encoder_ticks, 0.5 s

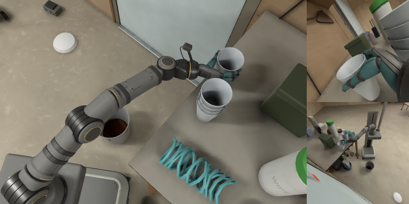R joints 34 64 -13 39 97 -39 5, 555 -559 1094, 71 -69 -16, -70 -72 3, 79, tips 13 -12 103, 18 81 105, 3 78 105. Torso joints 532. Camera 66 -374 1879, 37 5 -93, 15 -99 0
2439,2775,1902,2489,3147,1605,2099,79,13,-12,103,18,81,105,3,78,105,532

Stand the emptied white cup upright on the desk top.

2478,2825,1909,2426,3150,1634,2084,65,12,3,107,18,69,106,3,69,105,533
